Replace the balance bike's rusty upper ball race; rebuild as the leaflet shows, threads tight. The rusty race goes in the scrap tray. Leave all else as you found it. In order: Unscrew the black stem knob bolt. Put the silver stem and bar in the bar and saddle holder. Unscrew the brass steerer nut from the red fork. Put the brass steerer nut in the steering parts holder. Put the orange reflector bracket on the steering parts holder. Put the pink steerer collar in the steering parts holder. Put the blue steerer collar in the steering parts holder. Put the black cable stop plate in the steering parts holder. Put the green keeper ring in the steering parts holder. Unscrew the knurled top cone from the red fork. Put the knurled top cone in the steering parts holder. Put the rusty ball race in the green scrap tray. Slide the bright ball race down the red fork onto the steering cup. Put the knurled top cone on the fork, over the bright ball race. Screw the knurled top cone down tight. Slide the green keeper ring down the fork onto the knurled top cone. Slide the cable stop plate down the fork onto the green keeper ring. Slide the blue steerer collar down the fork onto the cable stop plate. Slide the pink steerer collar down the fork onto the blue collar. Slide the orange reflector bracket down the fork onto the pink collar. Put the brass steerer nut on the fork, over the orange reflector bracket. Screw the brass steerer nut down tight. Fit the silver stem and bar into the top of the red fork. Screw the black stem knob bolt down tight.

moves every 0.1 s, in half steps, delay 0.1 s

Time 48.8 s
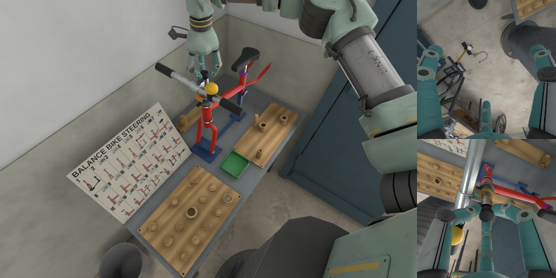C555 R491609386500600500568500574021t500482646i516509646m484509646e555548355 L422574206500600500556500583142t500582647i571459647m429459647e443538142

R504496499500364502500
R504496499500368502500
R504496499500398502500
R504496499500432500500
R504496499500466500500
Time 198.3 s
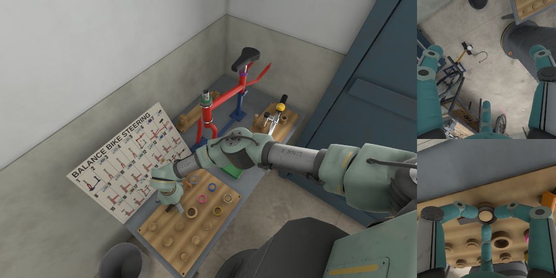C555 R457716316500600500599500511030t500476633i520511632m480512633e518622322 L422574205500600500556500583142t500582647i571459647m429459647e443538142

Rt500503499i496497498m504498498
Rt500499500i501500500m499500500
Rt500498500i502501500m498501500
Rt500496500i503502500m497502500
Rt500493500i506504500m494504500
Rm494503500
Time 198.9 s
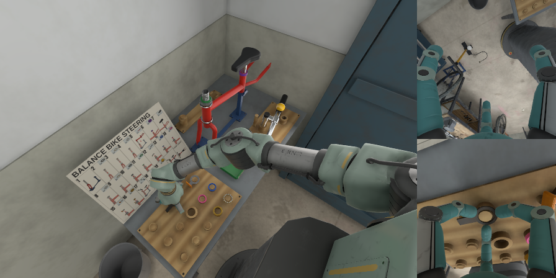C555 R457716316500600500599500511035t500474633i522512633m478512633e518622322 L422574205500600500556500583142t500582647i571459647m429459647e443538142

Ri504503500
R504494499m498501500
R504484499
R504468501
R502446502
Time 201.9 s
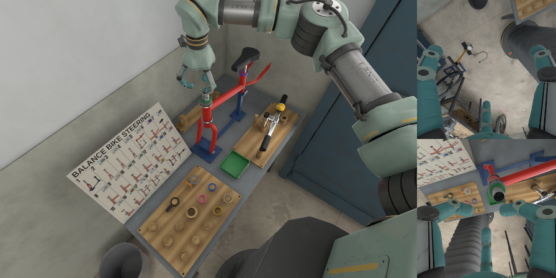C555 R489618382500600499599500511045t500469633i527515633m474515633e556560358 L423574206500600500556500583142t500582647i571459647m429459647e443539142

R515534522
R507534507
R502522500
hold
R502500498
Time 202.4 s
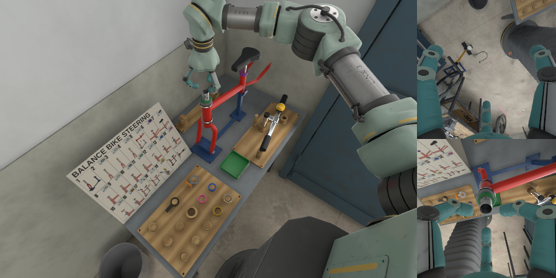C555 R492624387500600499599500511045t500469633i527515633m474515633e557563359 L422574206500600500556500583142t500582647i571459647m429459647e443539142

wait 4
R501498496
hold
hold
hold
R502510498
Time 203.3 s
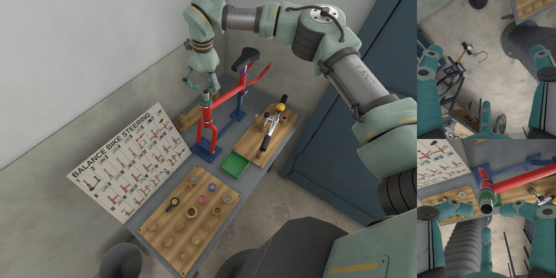C555 R491625386500600500599500511045t500469633i527515633m474515633e557563359 L423574206500600500556500583142t500582647i571459647m429459647e443538142

R502524498
R504544497
R504554499
R504554499
R502548500
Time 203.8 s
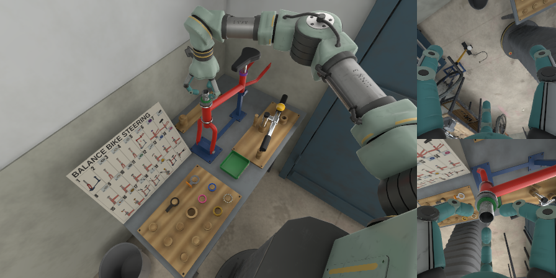C555 R492633386500600500599500511045t500469633i527515633m474515633e557567359 L423574206500600500556500583142t500582647i571459647m429459647e443538142

R502534498
R502524498
hold
R502504498
hold
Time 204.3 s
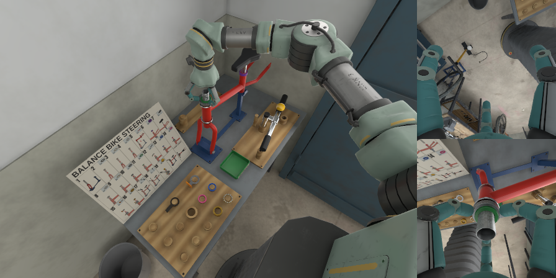C555 R491639386500600500599500511045t500469633i527515633m474515633e557571360 L423574206500600500556500583142t500582647i571459647m429459647e443538142

Rt500502500i496498500m504498500
Rt500510500i490494500m510494500
Rt500511500
Rt500503499i498499499m503499499
Rt500502498i497499497m503499497
hold
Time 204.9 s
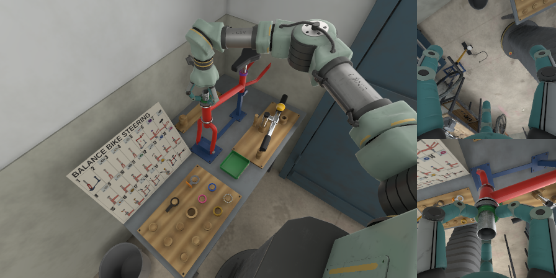C555 R491639386500600500599500511032t500476634i521512634m479512634e557571359 L423574206500600500556500583142t500582647i571459647m429459647e443538142

Rt500504498i495497497m504497497
hold
Rt500505498i495497498m505497498
Ri494496497m506496497
Rt500506498
Rt500506497i493495496m507495496
R504498497t500507497i492495496m508495496
R504488497i491494495m509494495
R504478497t500508496
R502464500i490493494m510494494
R502456500t500509495i489493494m511493494
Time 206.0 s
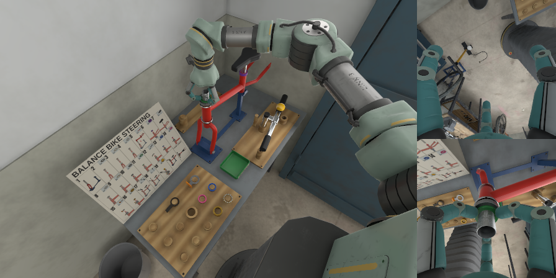C555 R491638386500600500599500511031t500476633i521512632m480512632e557571360 L422574206500600500556500583142t500582647i571459647m429459647e443539142

R502452498t500510495i488493493m511493493
R502450498
R502448498t500511494i487492492m513492492
R502444498
R503440492500502500500t500512493i486491491m514491491
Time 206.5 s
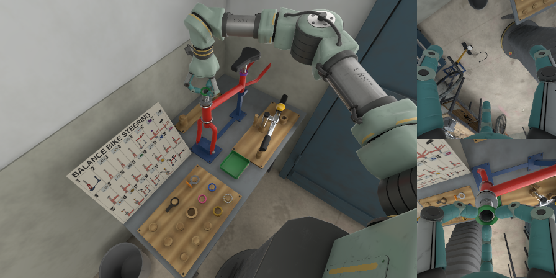C555 R491629386500600500599500511031t500476633i521512632m480512632e557566359 L423574206500600500556500583142t500582647i571459647m429459647e443538142

R502440482500506500500
R503452461500514500500t500513492i484490489m515490489
R502472441500522500500
R503492417500532500500t500514491i483490488m517490488
R503508401500540500500
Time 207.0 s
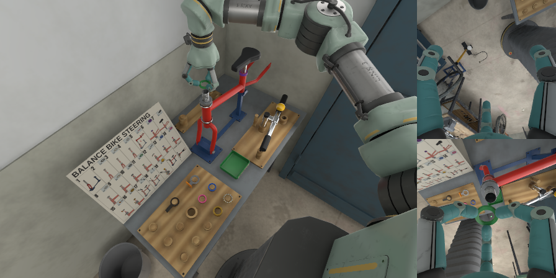C555 R491618381500600500600500504031t500476633i521512632m480512632e559560359 L422574206500600500556500583142t500582647i571459647m429459647e443538142

R502520393500544500500t500515490i482489487m518489487
R501528391500546500500
R500536395498546500500t500516490i481488486m519488486
R501542401498548500500e490542503
R501550405498548500500
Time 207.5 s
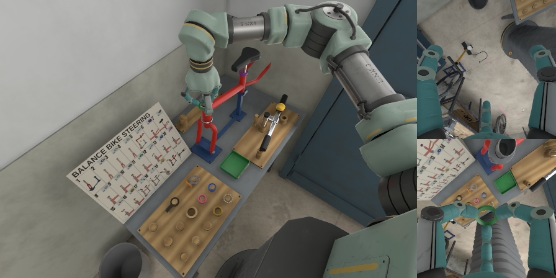C555 R491623359500600501596500473031t500476633i521512632m480512632e562563360 L423574206500600500556500583142t500582647i571459647m429459647e443538142

R502556409498548500500
R502564413500546500500
R503570417500546500500
R503578421498546500500
R502584425498546500500
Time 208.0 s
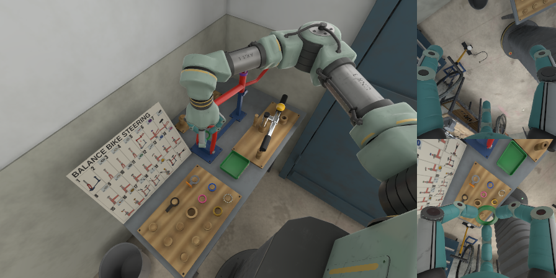C555 R491636340500600500581500441031t500476633i521512632m480512632e559574360 L422574206500600500556500583142t500582647i571459647m429459647e443538142

R503590429498548500500
R501592429500546500500
R503594431500548500500
R503594431500546500500
R503594431500548500500
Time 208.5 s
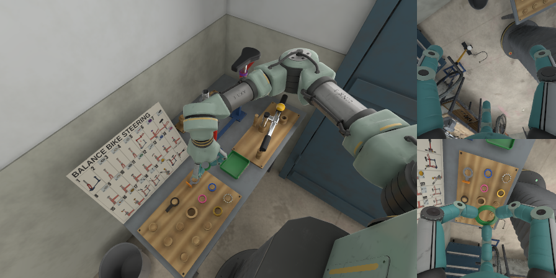C555 R491653326500600500559500419031t500476633i521512632m480512632e553589357 L422574206500600500556500583142t500582647i571459647m429459647e443538142

R501594431500546500500
R503596431500546500500
R503596433500546502500
R503596433500548502500
R501594433500546502500
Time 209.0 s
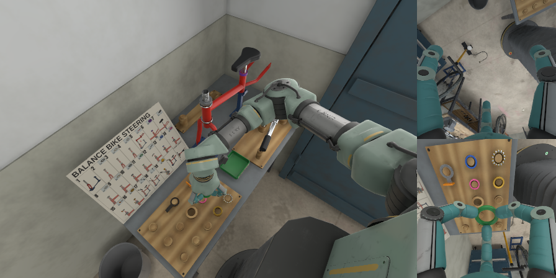C555 R491677309501600500524500403031t500476633i521512632m480512632e547607350 L422574206500600500556500583142t500582647i571459647m429459647e443538142

R501592433500546500500e479576450
R502588437500542500500e477562453
R503580447500536500500e479546461
R503568461500526502500e484532468
R503552479e491524477
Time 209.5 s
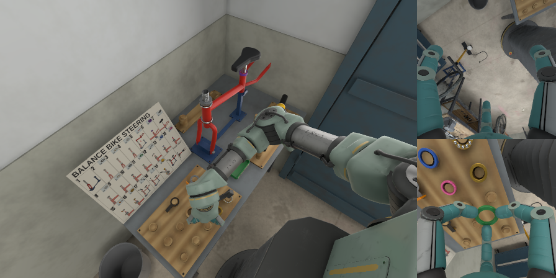C555 R491697295501600500492500400031t500476633i521512632m480512632e543623340 L422574205500600500556500583142t500582647i571459647m429459647e443538142

R503538492e498518484
R504522497500502500500
hold
hold
R502498502
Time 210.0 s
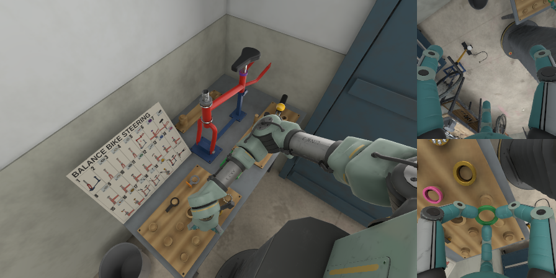C555 R491705293500600500485500401031t500476633i521512632m480512632e542627337 L422574206500600500556500583142t500582647i571459647m429459647e443538142

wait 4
R503496504
hold
hold
R502498500
hold
hold
R502510500
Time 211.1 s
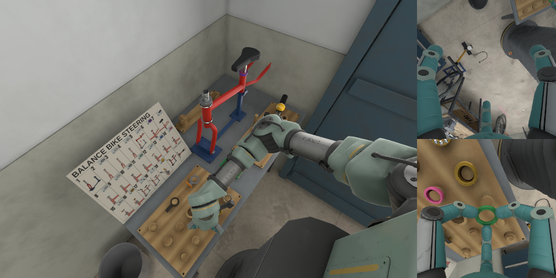C555 R491705293500600500485500401031t500476633i521512632m480512632e542627337 L422574205500600500556500583142t500582647i571459647m429459647e443538142

R502524500
R502540500
R504546499
R504540499
R502530500t500517489i481488487m519488487
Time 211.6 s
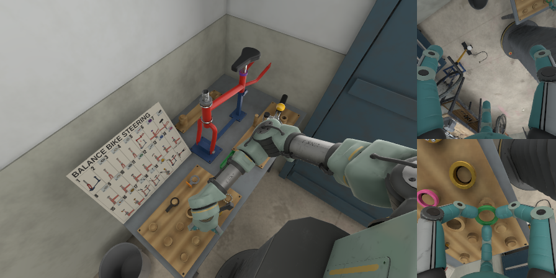C555 R491711293500600500485500401031t500476633i521512632m480512632e543630335 L422574205500600500556500583142t500582647i571459647m429459647e443538142

R502520500
R502516500
hold
hold
hold
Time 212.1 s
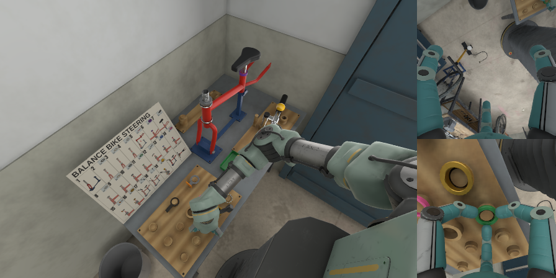C555 R491717293500600500485500401031t500477633i521512633m480512633e543633333 L422574205500600500556500583142t500582647i571459647m429459647e443538142

hold
Rt500509495i489494494m510494494
Rt500500499i499500500m501500500
Rt500498500i501501500m499501500
Rt500497500i503502500m497502500
Rt500495500i504502500m496502500
Rt500494500i505503500m494503500
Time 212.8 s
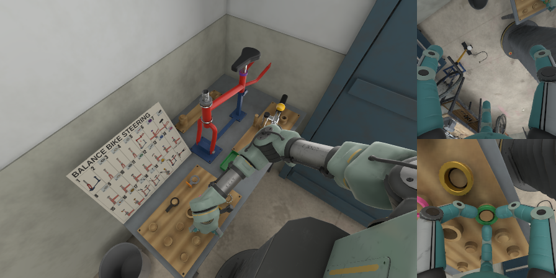C555 R491717293500600500485500401033t500475633i521513633m479513633e543633333 L422574205500600500556500583142t500582647i571459647m429459647e443538142

Ri504502500
hold
hold
hold
R502492500
R502478500
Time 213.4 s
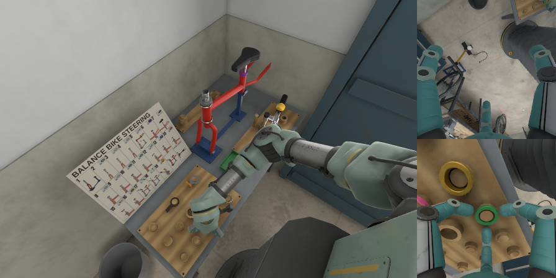C555 R491717293500600500485500401046t500469633i526516633m474516633e543633333 L422574205500600500556500583142t500582647i571459647m429459647e443538142

R502458502
R502440502498500500500
R503426506t500499500i502500500m499500500
R502418514500502500500
R502410532500504500500
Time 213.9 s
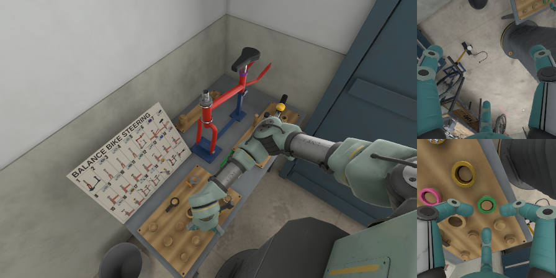C555 R491706293500600500485500401046t500469633i527516633m473516633e543628336 L422574205500600500556500583142t500582647i571459647m429459647e443538142

R503402550500508500500
R503392566500512500500
R504388574500512500500
R502386576500512500500
R504386576500512500500e525418547
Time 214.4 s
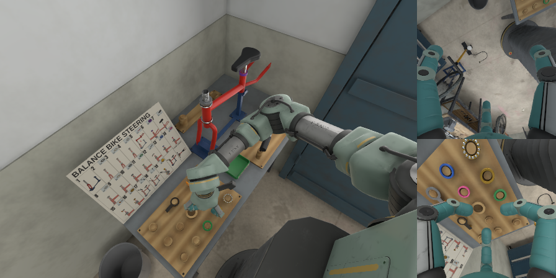C555 R491684305500600500478500402048t500468633i528516633m473516633e546615346 L422574206500600500556500583142t500582647i571459647m429459647e443538142

R502386576500512500500
R502386576500512500500
R502386576500512500500
R504386576500512498500
R504386576500512498500
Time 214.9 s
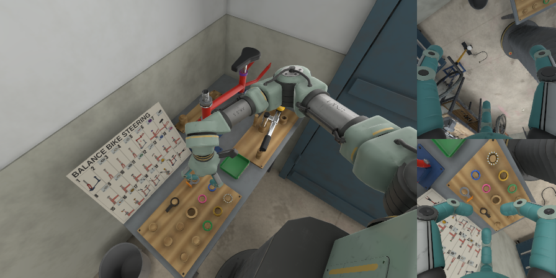C555 R491660322499600500469500405048t500468633i528516633m473516633e552598355 L422574206500600500556500583142t500582647i571459647m429459647e443538142

R502386576500512500500
R503388580500514500500
R503392582500514500500
R504398588500514500500
R503404594500512500500
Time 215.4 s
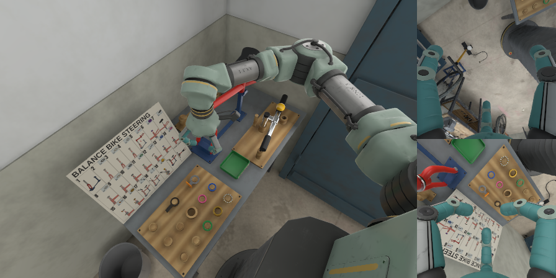C555 R491639338500600500461500408048t500468633i528516633m473516633e559582360 L422574206500600500556500583142t500582647i571459647m429459647e443538142

R502414605500514500500
R503426613500514500500
R504442621502514500500
R505460626502512500500
R503476627502512500500
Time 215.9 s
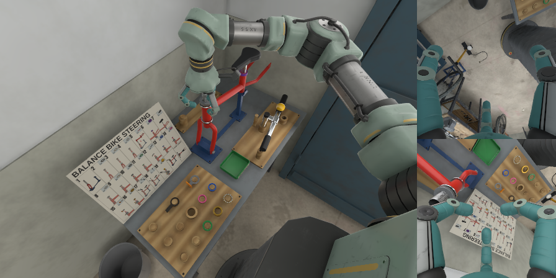C555 R491620363500600499451499413048t500468633i528516633m473516633e562570361 L423574206500600500556500583142t500582647i571459647m429459647e443538142

R504488621502512500500
R503502598502510500500
R503516568
R503530538
R502536516
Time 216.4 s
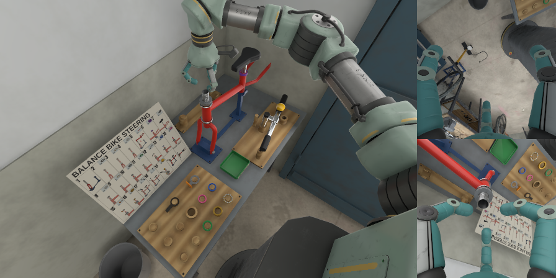C555 R491620385500600499445499416048t500468633i528516633m473516633e558567359 L422574206500600500556500583142t500582647i571459647m429459647e443538142

R503530504
hold
R502504498
hold
hold
hold
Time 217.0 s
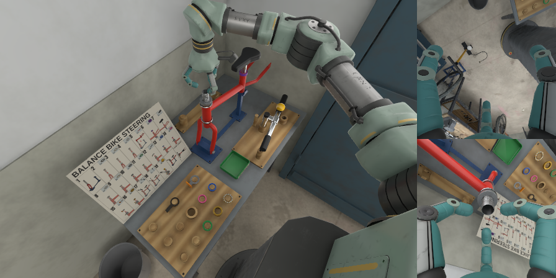C555 R491625387500600500445500416048t500468633i528516633m473516633e557571360 L423574206500600500556500583142t500582647i571459647m429459647e443538142

hold
R501498494
hold
hold
R504496497
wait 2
R502508498
R502520498
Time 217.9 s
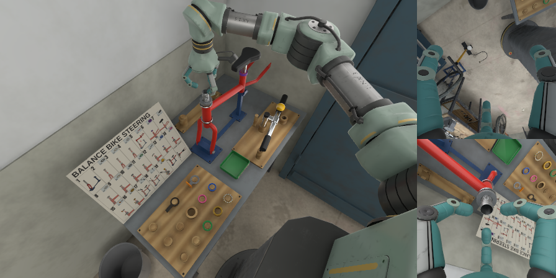C555 R491625386500600500445500416048t500468633i528516633m473516633e557571360 L423574206500600500556500583142t500582647i571459647m429459647e443538142

R502536498
R504548497
R504554497
R504556497
R502546498
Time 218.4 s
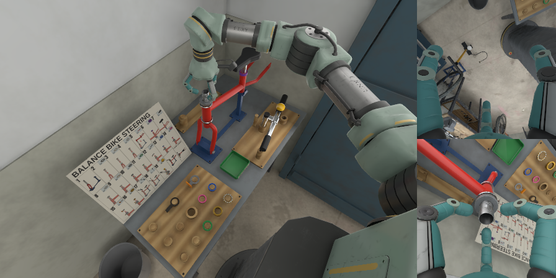C555 R491633386500600500445500416048t500468633i528516633m473516633e557575360 L422574206500600500556500583142t500582647i571459647m429459647e443538142

R502536500
R502524498
R502518498
hold
hold
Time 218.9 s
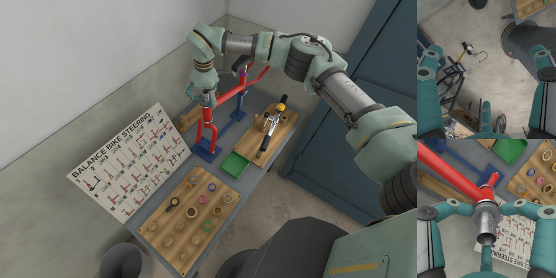C555 R491641386500600500445500416048t500468633i528516633m473516633e557580360 L423574206500600500556500583142t500582647i571459647m429459647e443538142

hold
Rt500503500i496498500m504498500
Rt500504500i495498500m505497500
hold
Rt500498500i495498499m500500499
Rt500500499i496498497m505497497
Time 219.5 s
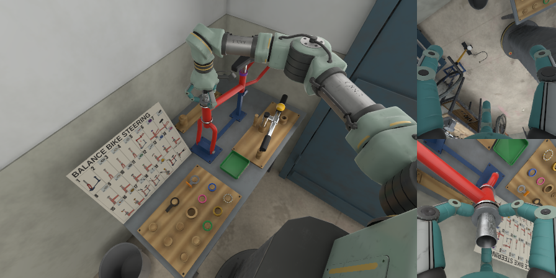C555 R491642386500600500445500416043t500469633i524514633m475515633e557580360 L423574206500600500556500583142t500582647i571459647m429459647e443538142

Rt500507497i489493494m512493493
Rt500513494i483490489m519489488
Rt500514493i481489488m520489487
R504496499
Rt500510496i486493492m515492492
Rt500509496i487493493m514492492
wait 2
R504496499500496500500t500510495i485492491m516491491
R504496499500488500500t500512494i483491490m518490489
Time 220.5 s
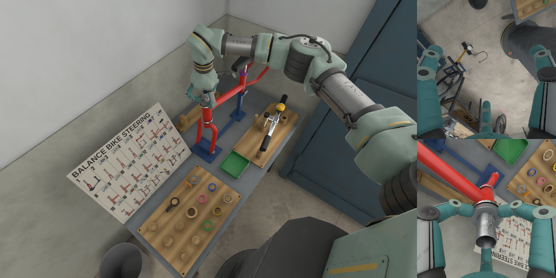C555 R491642386500600500445500416039t500471632i523513632m476513632e557580360 L422574206500600500556500583142t500582647i571459647m429459647e443538142

R504496499500478500500t500513493i482490488m519489487
R504496499500466500500m520489487
R504496499500446500500i483489488
R502496500500424500500i484487488m522491487
R504496499500398500500
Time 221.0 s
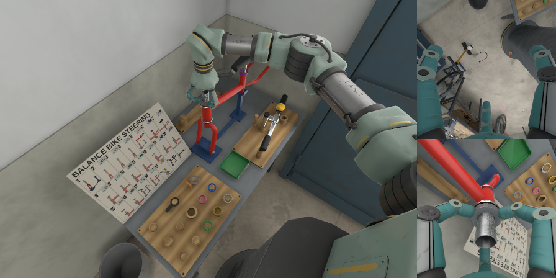C555 R491642386500600500466500406039t500472632i521516632m474509632e557580360 L422574206500600500556500583142t500582647i571459647m429459647e443538142

R504496499500380502500t500512494i485484488m523495487
R504496499500368502500
R504496499500364500500
R504496499500364500500
R504496501500364500500m521495488
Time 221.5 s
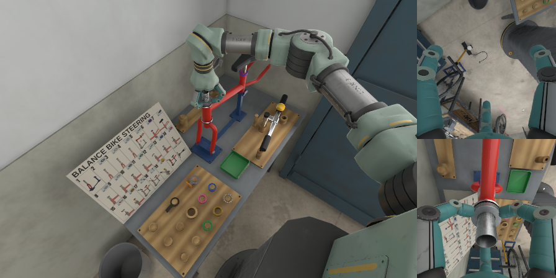C555 R491642386500600500552500415039t500472632i523515632m476511632e557577360 L422574206500600500556500583142t500582647i571459647m429459647e443538142

R504496501500364502500
R504496501500364502500
R502496502500364502500
R502496502500364500500i483485488
R502496502500364500500
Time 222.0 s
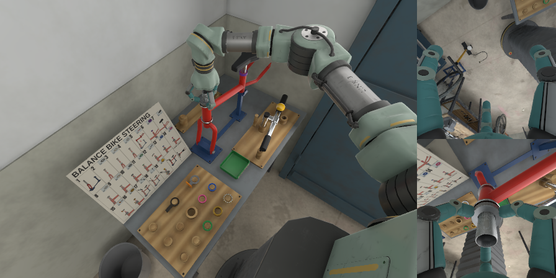C555 R492642386500600500600500498039t500472632i524515632m477511632e557574360 L423574206500600500556500583142t500582647i571459647m429459647e443538142

R500496502500364500500
R500496502500364500500
R500498500500364502500
R498498500500364502500i483484488m521495488
R498496498500364502500
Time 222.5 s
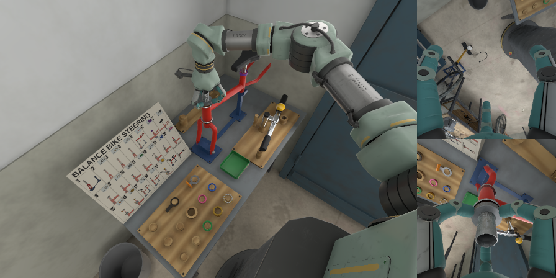C555 R492642386500600499555501583039t500471632i524514632m477512632e557572359 L423574206500600500556500583142t500582647i571459647m429459647e443538142

R498496498502364500500
R497496496502368500500
R497496496502396500500
R497498494500430500500
R497498494500464500500
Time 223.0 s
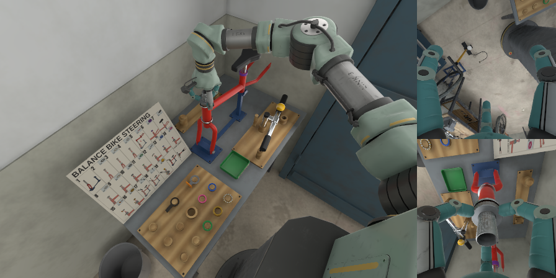C555 R492642387500600500469500595039t500471632i526513632m478512632e556570359 L423574206500600500556500583142t500582647i571459647m429459647e443538142

hold
hold
hold
R502496498500500500500
hold
hold
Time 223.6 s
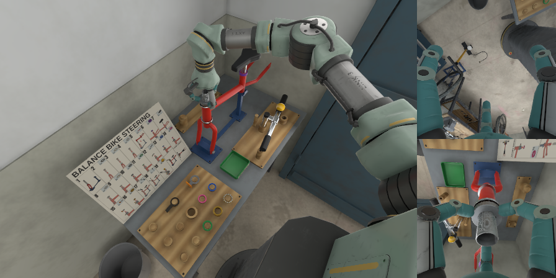C555 R492642387500600499459501591039t500471632i526513632m479512632e556570359 L423574206500600500556500583142t500582647i571459647m429459647e443538142

Ri480486487m518495489
R502496498500500500500
hold
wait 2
Ri481487487m516494489
R499496494502502502500t500506497i490493495m509498496
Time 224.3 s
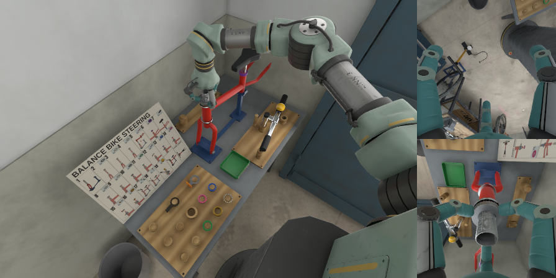C555 R492642387501600499459502591039t500471632i526512632m479512632e556570359 L423574206500600500556500583142t500582647i571459647m429459647e443538142

R497498492502506502500t500499500i499500500m500500501
R497498492502516502500t500498500i501500500m499501500
R499498492500528500500t500497500i502501500m498501500
R499498494500554500500t500496501i503502501m497502499
R501498496500578500500i503502501
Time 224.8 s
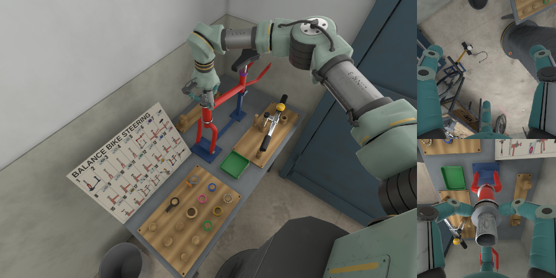C555 R492642386500600499470500595044t500469632i528513633m476514633e556570359 L423574206500600500556500583142t500582647i571459647m429459647e443538142

R502498498500602500500t500499500i502501500
R504496497500618500500
R504498497500626500500
R504496497500630500500
R502498498500630500500
